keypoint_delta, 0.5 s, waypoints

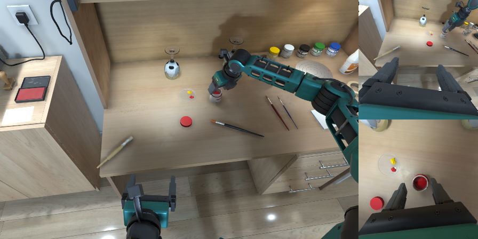R 179 690 665, -17 94 29, 89 2 45, 60. L -56 579 216, 3 50 87, 100 0 -4, 94. Camera 771, 2 81 59, 100 -2 0

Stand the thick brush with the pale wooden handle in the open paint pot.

R428418477512490543496518429 L499499499502501498503501501
